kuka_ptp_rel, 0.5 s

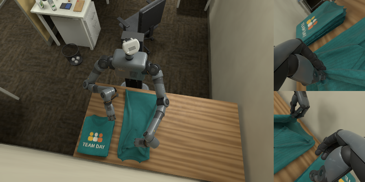R joints 28 37 -33 138 25 -91 41, 499 -65 211, 15 6 -99, 92 37 17, 36, tips 17 20 123, 26 73 125, 6 73 125, -15 73 121. L joints 52 34 -21 67 81 -90 -59, 666 185 122, 0 -1 -100, -11 99 -1, 0, tips 16 -38 124, 24 -53 126, 6 -54 125, -13 -47 121. Torso joints 581. Base. Camera 837 198 1557, -41 -7 -91, -17 99 0

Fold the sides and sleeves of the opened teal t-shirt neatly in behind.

R: PTP_REL {A1 0.04, A2 -0.02, A3 -0.05, A4 0.00, A5 -0.03, A6 -0.03, A7 0.03}
R: GRIP(36.1)
L: PTP_REL {A1 1.90, A2 -4.16, A3 -2.89, A4 -3.85, A5 -1.00, A6 0.98, A7 -3.60}
